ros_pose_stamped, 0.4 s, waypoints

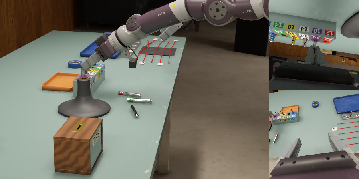R 525 -331 977, 71 0 -71, 0 -100 1, 94. L 772 -43 920, 78 -11 -62, 14 99 0, 9. Camera 482 1337 1296, 9 -95 -31, -100 -10 2
right_pose: {position: {x: 0.5245, y: -0.3306, z: 0.9774}, orientation: {x: 0.924, y: 0.003, z: 0.383, w: 0.003}}
right_gripper: {position: 0.0938}
left_pose: {position: {x: 0.7718, y: -0.0433, z: 0.9197}, orientation: {x: 0.060, y: 0.897, z: -0.031, w: 0.437}}
left_gripper: {position: 0.0088}

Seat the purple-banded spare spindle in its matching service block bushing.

right_pose: {position: {x: 0.5247, y: -0.3307, z: 0.9772}, orientation: {x: 0.924, y: 0.003, z: 0.383, w: 0.002}}
right_gripper: {position: 0.0940}
left_pose: {position: {x: 0.7718, y: -0.0433, z: 0.9166}, orientation: {x: 0.060, y: 0.897, z: -0.031, w: 0.437}}
left_gripper: {position: 0.0003}
